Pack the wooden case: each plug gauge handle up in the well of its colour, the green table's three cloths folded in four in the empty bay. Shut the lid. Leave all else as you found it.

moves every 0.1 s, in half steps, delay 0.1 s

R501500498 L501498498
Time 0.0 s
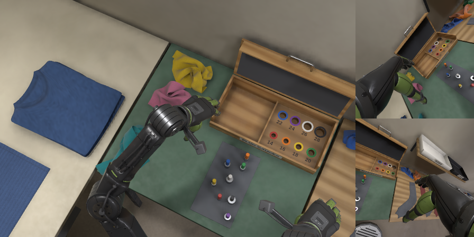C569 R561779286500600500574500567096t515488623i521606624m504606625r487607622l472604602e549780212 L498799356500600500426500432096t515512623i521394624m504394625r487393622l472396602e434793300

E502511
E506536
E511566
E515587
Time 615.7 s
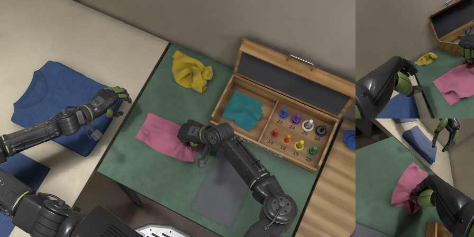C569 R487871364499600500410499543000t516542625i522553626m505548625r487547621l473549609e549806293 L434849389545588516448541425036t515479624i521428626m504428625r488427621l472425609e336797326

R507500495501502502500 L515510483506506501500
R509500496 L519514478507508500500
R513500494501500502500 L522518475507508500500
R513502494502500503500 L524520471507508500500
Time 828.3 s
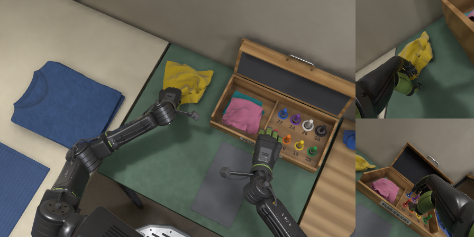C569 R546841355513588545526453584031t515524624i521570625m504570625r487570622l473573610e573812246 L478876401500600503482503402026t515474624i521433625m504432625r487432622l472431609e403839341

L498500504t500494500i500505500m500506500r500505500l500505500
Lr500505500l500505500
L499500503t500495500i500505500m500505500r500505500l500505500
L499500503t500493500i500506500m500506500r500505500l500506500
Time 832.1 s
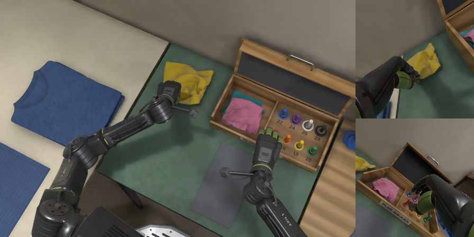C569 R546841355513588545526453584031t515524624i521570625m504570625r487570622l473573610e573812246 L478862402503599511479512403000t514458624i522449626m503451626r487454622l472451609e401836344

L501484497504502499500
L499490498
hold
hold
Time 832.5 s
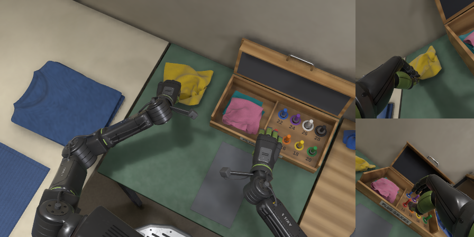C569 R546841355513588545526453584031t515524624i521570625m504570625r487570622l473573610e573812246 L478859402503599514478514403000t514458624i522449626m503451626r487454622l472451609e401836344

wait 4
L498490497
L499482496502502499500
L501472497503504498500
L499464496506504498500
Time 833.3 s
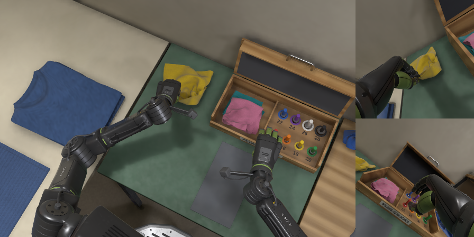C569 R546841355513588545526453584031t515524624i521570625m504570625r487570622l473573610e573812246 L478857402504599515478515404000t514458624i522449626m503451626r487454622l472451609e400836344

L499456496506504498500
L499452496506506498500e495484513
L499448496508506497500e493482515
L497448495508506497500
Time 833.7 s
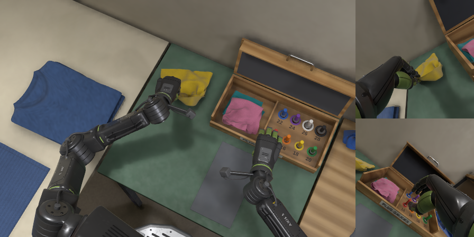C569 R546841355513588545526453584031t515524624i521570625m504570625r487570622l473573610e573812246 L478847401506598519474520406000t514458624i522449626m503451626r487454622l472451609e399834346

L498450494506508498500
L498450494506508498500
L499450491508508497500
L498450489508510497500
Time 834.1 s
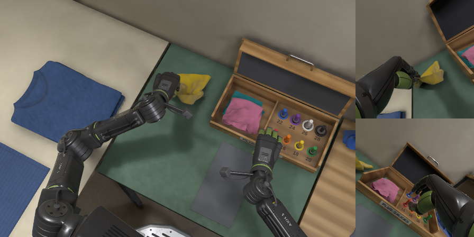C569 R546841355513588545526453584031t515524624i521570625m504570625r487570622l473573610e573812246 L478837400509597524469526408000t514458624i522449626m503451626r487454622l472451609e398830348

L497450488508510497500
L497450488508508497500
L497452485506510498500
L497452485505512497500
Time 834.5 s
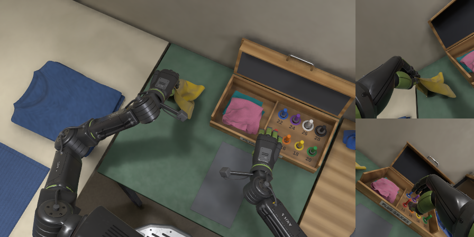C569 R546841355513588545526453584031t515524624i521570625m504570625r487570622l473573610e573812246 L478826398512595529464532412000t514458624i522450626m503451626r487454622l472451609e397828350

L497450485507512495500
L496450483507512495500
L495452482505512497500e490480510
L495452482505512497500
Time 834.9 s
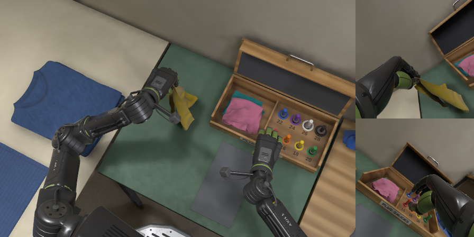C569 R546841355513588545526453584031t515524624i521570625m504570625r487570622l473573610e573812246 L478816395518593532457536418000t514458624i522450626m503451626r487454622l472451609e395825352

L495452482507512495500
L496454481507512495500
L497454478505512497500
L496454476505512497500
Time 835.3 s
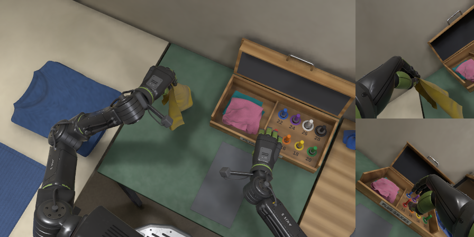C569 R546841355513588545526453584031t515524624i521570625m504570625r487570622l473573610e573812246 L477806391523591534451541423000t514458624i522450626m503451626r487454622l472451609e393821354

L496454476505514497500
L496456476505514497500
L497460478503512498500
L498464479503510498500
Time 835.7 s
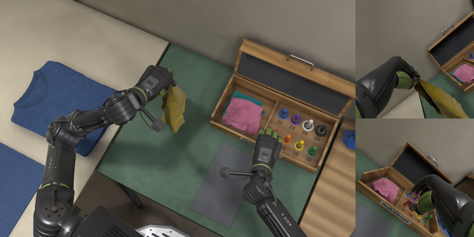C569 R546841355513588545526453584031t515524624i521570625m504570625r487570622l473573610e573812246 L477797386529589535444545430000t514458624i522450626m503451626r487454622l472451609e392818355

L499472484
L498482489502504499500
L498490494
hold
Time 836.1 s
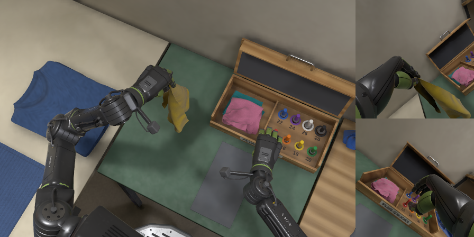C569 R546841355513588545526453584031t515524624i521570625m504570625r487570622l473573610e573812246 L477792383531588535442547434000t514458624i522450626m503451626r487454622l472451609e393815356

hold
hold
hold
hold
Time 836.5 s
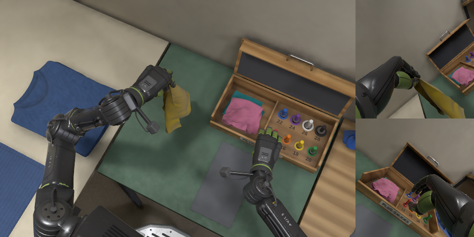C569 R546841355513588545526453584031t515524624i521570625m504570625r487570622l473573610e573812246 L477792383531588535442547434000t514458624i522450626m503451626r487454622l472451609e393815356

hold
hold
hold
hold
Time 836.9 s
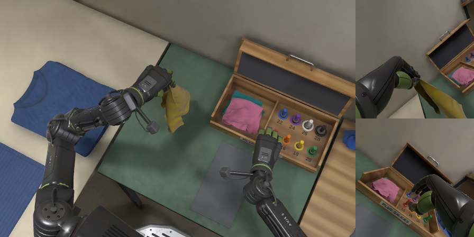C569 R546841355513588545526453584031t515524624i521570625m504570625r487570622l473573610e573812246 L477792383531588535442547434000t514458624i522450626m503451626r487454622l472451609e393815356

hold
hold
hold
hold
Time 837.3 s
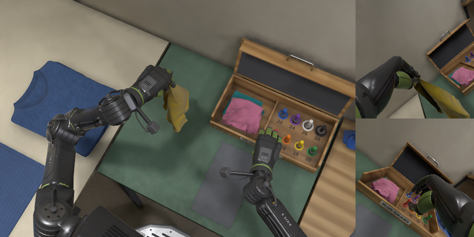C569 R546841355513588545526453584031t515524624i521570625m504570625r487570622l473573610e573812246 L477792383531588535442547434000t514458624i522450626m503451626r487454622l472451609e393815356

hold
hold
hold
hold
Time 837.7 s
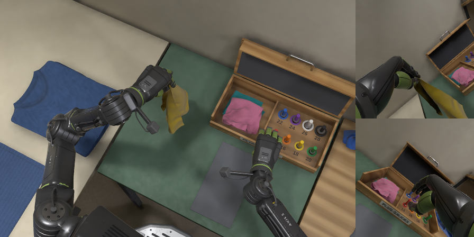C569 R546841355513588545526453584031t515524624i521570625m504570625r487570622l473573610e573812246 L477792383531588535442547434000t514458624i522450626m503451626r487454622l472451609e393815356

hold
hold
hold
hold
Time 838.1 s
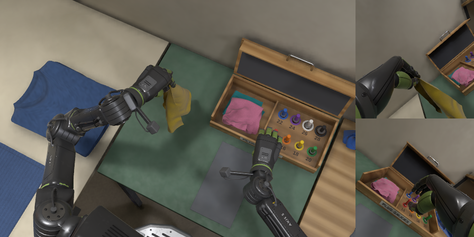C569 R546841355513588545526453584031t515524624i521570625m504570625r487570622l473573610e573812246 L477792383531588535442547434000t514458624i522450626m503451626r487454622l472451609e393815356

hold
hold
hold
hold
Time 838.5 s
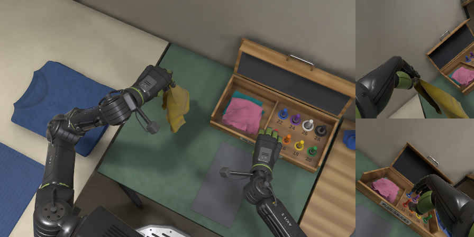C569 R546841355513588545526453584031t515524624i521570625m504570625r487570622l473573610e573812246 L477792383531588535442547434000t514458624i522450626m503451626r487454622l472451609e393815356

hold
hold
hold
hold
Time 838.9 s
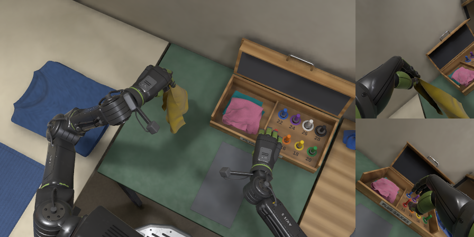C569 R546841355513588545526453584031t515524624i521570625m504570625r487570622l473573610e573812246 L477792383531588535442547434000t514458624i522450626m503451626r487454622l472451609e393815356

hold
hold
hold
hold
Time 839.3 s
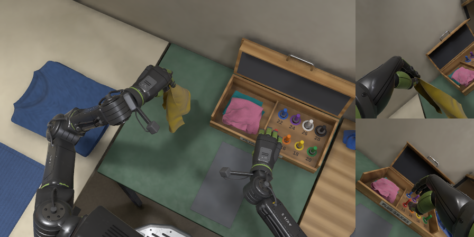C569 R546841355513588545526453584031t515524624i521570625m504570625r487570622l473573610e573812246 L477792383531588535442547434000t514458624i522450626m503451626r487454622l472451609e393815356

Ri500499500m500499500r500498500
R496496498499500503500t500504500i500495500m500496500r500495500l500496500 L498496497500502500500
R492496498500500507500 L497496499500506500500
R487496499501502512500i500496500m500496500l500495500 L497498499500508500500
R483496500500502514500m500499500 L497498499500510500500
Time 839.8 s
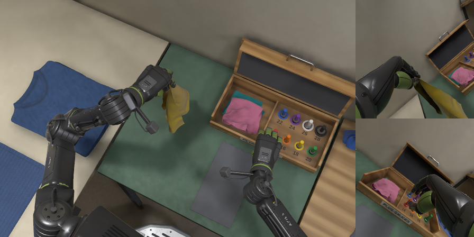C569 R545841355511588545526453584027t515526624i521567625m504568625r487567622l472571610e573812246 L477792383531588535441547434000t514458624i522450626m503451626r487454622l472451609e392815356

R480496499501502519500t501510497i500494498m500497499 L497498499502514499500
R479496497502502521500t500503500i500498500m500499500 L497498499500516500500
R478496496502502521500t501510497i500494498m500497499 L497498499499514498500
R477494499500502522500t499498501i500501501m500500501 L497496499501514497500
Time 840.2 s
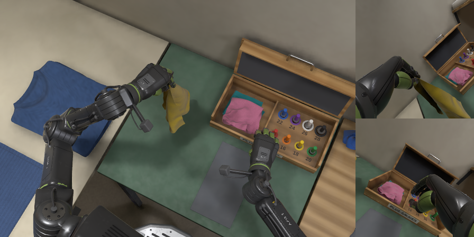C569 R541841356500589546534457584015t516533623i521561624m504565625r487565622l472567610e573814246 L477792383534589531434546441000t514458624i522450626m503451626r487454622l472451609e390816356

R477496499501502523500t500506498i500497499m500498499 L497498499500516500500
R479496497501502523500t499494502i500505501m500501501 L496498501500516500500
R479496497500502522500 L497496499500516500500
R477496499500502522500i500504501 L497498499500514500500
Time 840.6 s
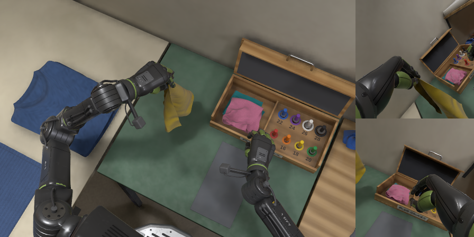C569 R536840355485587547543463583011t516536622i521560624m504563624r487565622l472567610e572815246 L476792384538588527428547449000t513458624i522450626m503451626r487454622l472451609e387816355

R477496499502502521500 L497496499501514497500
R476496497502502521500 L497498499501514497500
R474496498503502522500 L497498499500516500500
R473496499503502522500 L497498499500516500500
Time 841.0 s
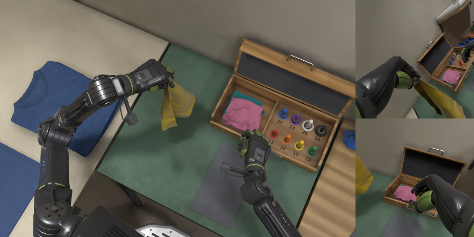C569 R531840355472583548549470582019t515530624i521564625m504564625r487565622l472567610e571817246 L476792384541588523423547457000t513458624i522450625m503450626r487454622l472451609e386816355

R472498498503500522500e496508501 L498496501500514500500
R472498498503500522500 L497498499500514500500
R473498496503502522500 L499498498502516499500
R472500498505502521500 L499498498500516500500
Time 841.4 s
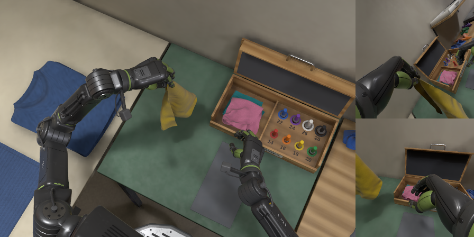C569 R524839356459576550554477580019t515530624i521564625m504564625r487565622l472567610e570820246 L476792384543588518419547466000t513458624i522451625m503450626r487454622l472451609e385816355

R473500499505500521500 L497496499499514498500
R470500499503500522500 L498496501501514497500
R470500499505500521500 L500498500502516499500
R467502498506500520500 L499498498500516500500
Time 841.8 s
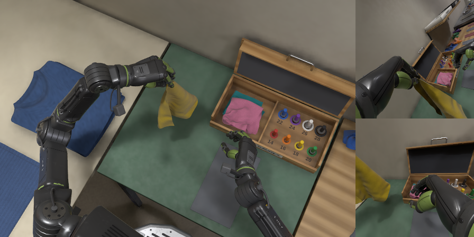C569 R519839356449568552558483580020t515530624i521564625m504564625r487565622l472567610e567824246 L476791384545588513416547474000t513458624i522451625m503450626r487454622l472451609e385816355

R466504499507500522500 L499496498500516500500
R464502500507500522500 L497496499500516500500
R463502499507500522500 L497496499500514500500
R463502499509500520500 L499498498500514500500
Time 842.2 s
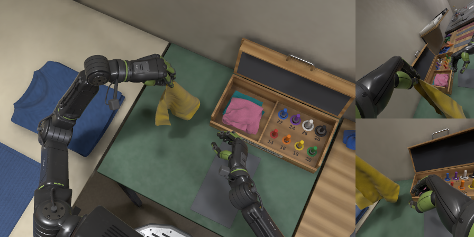C569 R510840356438555555561489579020t515530624i521564625m504564625r487565622l472567610e563831245 L476791385547588507413547486000t513458624i522451625m503450626r487454622l472451609e386815355

R463502499509500520500e474532498 L499498498500516500500
R464502498506500520500 L500496500500516500500e506492505
R464504498506500520500 L500496500502514499500
R463504499509498520500 L499498498502514499500
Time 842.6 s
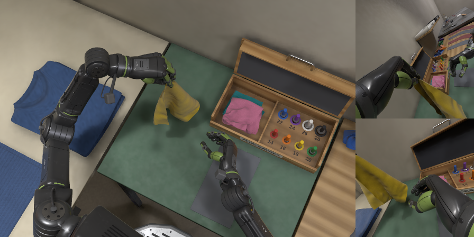C569 R502840357430542558562494578020t515530624i521564625m504564625r487565622l472567610e558838244 L476791385547588502412547496000t513458624i522451625m503450626r487454622l472451609e388814356

R466502499508500519500 L499498498500514500500
R471502500506500515500 L500498500500512500500
R480500499503500512500 L499498498500508500500
R486500497504500509500 L501498497500506500500
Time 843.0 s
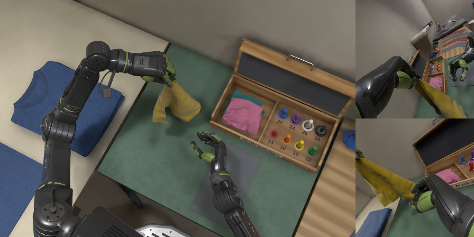C569 R494840357425528560562499578020t515530624i521564625m504564625r487565622l472567610e550845243 L476791385547588498412547505000t513458624i522451625m503450626r487454622l472451609e390813357

hold
R496498498
hold
hold
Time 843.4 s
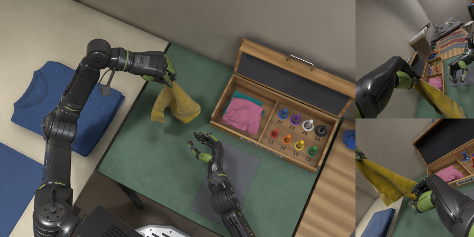C569 R492840357424524560562500578020t515530624i521564625m504564625r487565622l472567610e547848243 L476791385547588496412547507000t513458624i522451625m503450627r487454622l472451609e391813357

hold
hold
hold
hold
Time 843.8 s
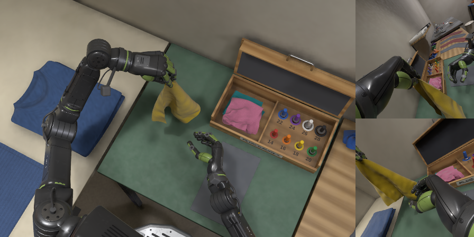C569 R492840357424524560562500578020t515530624i521564625m504564625r487565622l472567610e547848243 L476791385547588496412547507000t513458624i522451625m503450627r487454622l472451609e391813357

hold
L502498496
R501498497
hold
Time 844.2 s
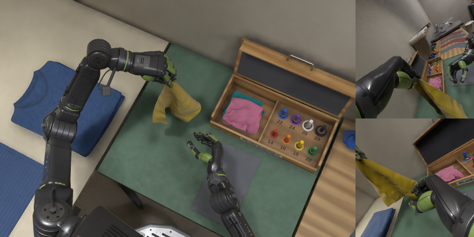C569 R492840357424524560562500578020t515530624i521564625m504564625r487565622l472567610e547848243 L476791385547588496412547507000t513458624i522451625m503450627r487454622l472451609e391813357

hold
hold
hold
hold
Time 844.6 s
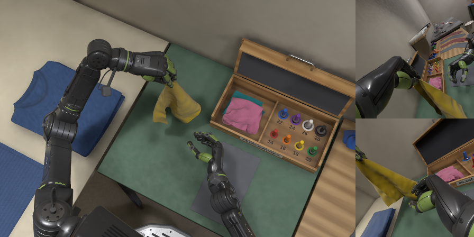C569 R492840357424524560562500578020t515530624i521564625m504564625r487565622l472567610e547848243 L476791385547588496412547507000t513458624i522451625m503450627r487454622l472451609e391813357

hold
hold
hold
hold
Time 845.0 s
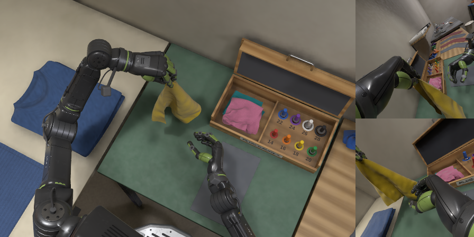C569 R492840357424524560562500578020t515530624i521564625m504564625r487565622l472567610e547848243 L476791385547588496412547507000t513458624i522451625m503450627r487454622l472451609e391813357

hold
hold
hold
R496498501
R492498503
